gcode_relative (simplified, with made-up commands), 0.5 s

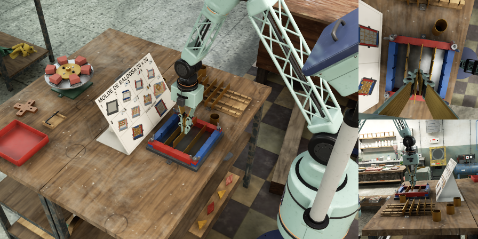R 641 7 93, 0 4 -100, -100 -1 0, 2. Base. Camera -54 1171 1403, 39 -62 -68, -85 -53 0

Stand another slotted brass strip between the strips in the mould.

G91 G1 X-0.1 Y0.5 Z-14.9 A-1.7 B0.2 C-0.1 S0.0
